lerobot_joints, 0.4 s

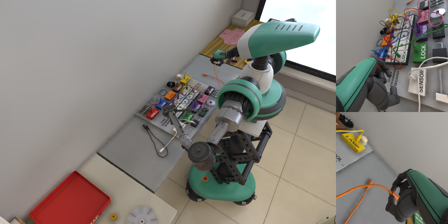R joints 39 106 -73 128 10 -25 75, 386 -419 925, 20 -15 -97, 98 11 19, 2, tips 17 34 106, 19 58 108, 7 45 62, -10 43 56, -22 42 50. L joints -11 78 -5 128 81 -49 -19, 356 240 924, -4 1 -100, -62 79 3, 13, tips 17 -27 106, 17 -67 107, 6 -43 73, -10 -40 64, -22 -40 57. Torso joints 323. Base. Camera -98 951 1942, 37 -55 -75, -83 -56 0
{"right_j1.pos": 39.4, "right_j2.pos": 106.5, "right_j3.pos": -73.2, "right_j4.pos": 127.5, "right_j5.pos": 9.9, "right_j6.pos": -24.7, "right_j7.pos": 75.2, "right_grip.pos": 2, "right_thumb_x.pos": 17.2, "right_thumb_y.pos": 34.3, "right_thumb_z.pos": 105.9, "right_index_x.pos": 19.2, "right_index_y.pos": 57.5, "right_index_z.pos": 107.7, "right_middle_x.pos": 6.7, "right_middle_y.pos": 45.1, "right_middle_z.pos": 62.4, "right_ring_x.pos": -10.3, "right_ring_y.pos": 42.9, "right_ring_z.pos": 55.6, "right_little_x.pos": -22.1, "right_little_y.pos": 41.8, "right_little_z.pos": 50.5, "left_j1.pos": -11.5, "left_j2.pos": 78.1, "left_j3.pos": -4.7, "left_j4.pos": 127.5, "left_j5.pos": 80.8, "left_j6.pos": -48.6, "left_j7.pos": -18.7, "left_grip.pos": 13, "left_thumb_x.pos": 16.9, "left_thumb_y.pos": -27.0, "left_thumb_z.pos": 106.2, "left_index_x.pos": 17.4, "left_index_y.pos": -66.7, "left_index_z.pos": 107.1, "left_middle_x.pos": 6.4, "left_middle_y.pos": -43.1, "left_middle_z.pos": 73.1, "left_ring_x.pos": -9.6, "left_ring_y.pos": -40.2, "left_ring_z.pos": 63.7, "left_little_x.pos": -21.6, "left_little_y.pos": -40.2, "left_little_z.pos": 57.1, "t1.pos": 322.8, "forward.pos": 0.0, "left.pos": 0.0, "turn_left.pos": 0.0}

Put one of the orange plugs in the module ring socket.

{"right_j1.pos": 43.9, "right_j2.pos": 94.6, "right_j3.pos": -75.1, "right_j4.pos": 134.0, "right_j5.pos": 6.8, "right_j6.pos": -44.2, "right_j7.pos": 92.9, "right_grip.pos": 0, "right_thumb_x.pos": 18.4, "right_thumb_y.pos": 44.2, "right_thumb_z.pos": 101.2, "right_index_x.pos": 20.4, "right_index_y.pos": 46.5, "right_index_z.pos": 100.7, "right_middle_x.pos": 6.6, "right_middle_y.pos": 45.1, "right_middle_z.pos": 62.1, "right_ring_x.pos": -10.7, "right_ring_y.pos": 42.5, "right_ring_z.pos": 55.9, "right_little_x.pos": -21.7, "right_little_y.pos": 41.8, "right_little_z.pos": 50.5, "left_j1.pos": -26.6, "left_j2.pos": 75.2, "left_j3.pos": 8.4, "left_j4.pos": 129.2, "left_j5.pos": 57.7, "left_j6.pos": -50.0, "left_j7.pos": 0.1, "left_grip.pos": 14, "left_thumb_x.pos": 16.8, "left_thumb_y.pos": -26.7, "left_thumb_z.pos": 106.4, "left_index_x.pos": 17.3, "left_index_y.pos": -66.8, "left_index_z.pos": 106.9, "left_middle_x.pos": 6.4, "left_middle_y.pos": -43.1, "left_middle_z.pos": 74.5, "left_ring_x.pos": -9.7, "left_ring_y.pos": -40.2, "left_ring_z.pos": 64.9, "left_little_x.pos": -21.8, "left_little_y.pos": -39.2, "left_little_z.pos": 59.2, "t1.pos": 322.9, "forward.pos": 0.1, "left.pos": 0.1, "turn_left.pos": 0.0}
